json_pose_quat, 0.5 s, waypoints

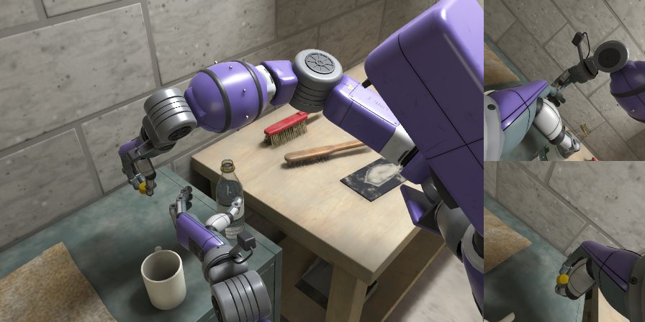R 657 -242 1067, 1 0 -100, 81 -59 1, 21, tips 16 28 124, 21 63 125, 3 65 126, -12 57 122. L 507 -179 1092, -17 -98 -9, -98 18 -4, 80, tips 15 1 125, 21 -94 126, 4 -94 125, -12 -95 122. Camera 395 368 1585, 8 -80 -59, -100 -7 -4
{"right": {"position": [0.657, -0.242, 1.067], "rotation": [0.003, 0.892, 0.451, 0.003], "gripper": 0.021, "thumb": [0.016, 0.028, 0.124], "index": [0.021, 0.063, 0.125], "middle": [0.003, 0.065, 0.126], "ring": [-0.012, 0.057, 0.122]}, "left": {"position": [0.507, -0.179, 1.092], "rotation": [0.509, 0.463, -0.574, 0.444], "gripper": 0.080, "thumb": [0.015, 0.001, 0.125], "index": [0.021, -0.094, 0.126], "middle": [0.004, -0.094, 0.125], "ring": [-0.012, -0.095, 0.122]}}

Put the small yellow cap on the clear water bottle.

{"right": {"position": [0.557, -0.263, 1.132], "rotation": [-0.001, 0.784, 0.620, 0.001], "gripper": 0.006, "thumb": [0.016, 0.044, 0.120], "index": [0.020, 0.053, 0.123], "middle": [0.004, 0.059, 0.124], "ring": [-0.012, 0.058, 0.122]}, "left": {"position": [0.501, -0.223, 1.017], "rotation": [0.502, 0.468, -0.578, 0.442], "index": [0.021, -0.095, 0.126], "middle": [0.004, -0.095, 0.125]}}
